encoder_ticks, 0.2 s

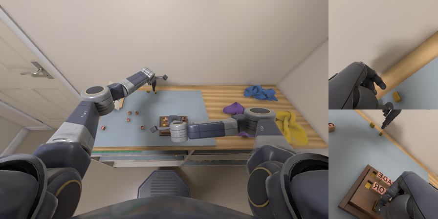R joints 29 62 -113 112 17 -84 97, 398 -40 62, 1 1 -100, 100 0 1, 0, tips 15 40 124, 17 50 125, 6 43 70, -10 41 63, -21 40 57. L joints 2 74 -92 28 62 -43 36, 734 76 69, 0 0 -100, -100 3 0, 16, tips 15 -25 124, 15 -69 126, 6 -43 73, -10 -40 66, -22 -39 59. Torso joints 663. Base. Head 0 54. Camera 106 0 664, 58 0 -82, 0 -100 0
2374,2755,758,3326,2242,1091,3152,0,15,40,124,17,50,125,6,43,70,-10,41,63,-21,40,57,2074,2891,1004,2363,2758,1562,2459,16,15,-25,124,15,-69,126,6,-43,73,-10,-40,66,-22,-39,59,663,0,0,2048,2047,2668

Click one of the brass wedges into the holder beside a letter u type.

2376,2747,747,3309,2239,1104,3149,0,15,44,123,17,47,124,6,43,70,-10,41,62,-20,39,57,2069,2891,1008,2352,2763,1563,2451,16,15,-26,124,14,-68,125,6,-43,74,-10,-40,66,-22,-39,60,663,0,0,2048,2047,2667
